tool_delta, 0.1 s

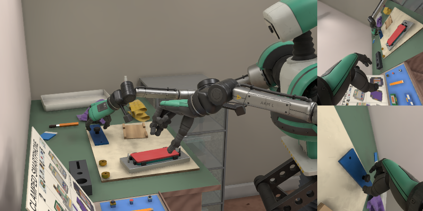R -245 557 1518, -18 80 58, -95 1 -31, 30, tips 15 15 125, 15 78 125, 6 43 75, -10 40 66, -22 39 60. L 11 390 974, -50 87 -3, 46 24 -86, 66, tips 15 -6 124, 24 -87 125, 7 -87 125, -10 -40 66, -22 -39 59. Base. Camera 599, 0 29 96, 100 0 0

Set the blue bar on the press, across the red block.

R502500503500500500499t500500500i500500499m500500500r500500500l500501500 L500500500500500500501t500500500i500500500m500500500r500501500l500500500
